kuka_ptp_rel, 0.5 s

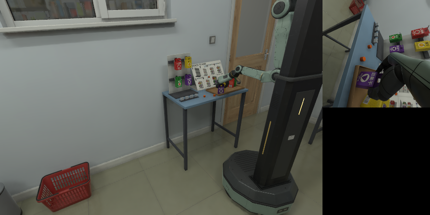R joints -10 -15 108 21 -46 -80, 511 117 82, 57 -22 -79, 36 93 0, 33, tips 20 20 149, 20 92 150, 8 52 86, -13 48 76. Torso joints 783. Base. Camera -875 985 622, 89 -16 -43, -21 -98 -8

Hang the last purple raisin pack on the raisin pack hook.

PTP_REL {A1 -2.58, A2 1.76, A3 7.05, A4 -1.50, A5 -8.30, A6 2.99}
GRIP(18.6)
SET_thumb({thumb_x 1.0, thumb_y 1.5, thumb_z -0.1})
SET_index({index_x 0.2, index_y -2.2, index_z -0.2})
SET_middle({middle_x -0.2, middle_y 0.1, middle_z -6.0})
SET_ring({ring_x 0.0, ring_y 1.1, ring_z -4.8})
